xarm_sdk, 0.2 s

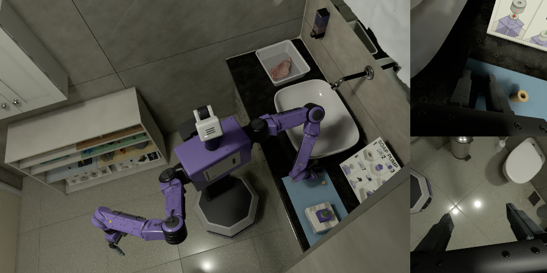R 192 -570 321, 43 1 -90, 65 -70 30, 94. L 312 501 31, 9 74 -67, 99 -12 0, 28. Base. Camera 664 -180 1705, -48 12 -87, 48 86 -14
right.set_servo_cartesian([192.4, -569.8, 320.9, 161.3, -18.1, 48.8])
right.set_gripper_position(850)
left.set_servo_cartesian([312.1, 501.4, 30.6, -179.9, -48.1, 82.8])
left.set_gripper_position(256)
base.move(0.0, 0.0, 0.0)

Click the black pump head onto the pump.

right.set_servo_cartesian([192.5, -570.0, 320.7, 161.4, -18.1, 48.8])
left.set_servo_cartesian([312.6, 501.0, 36.2, -180.0, -48.0, 82.9])
left.set_gripper_position(0)
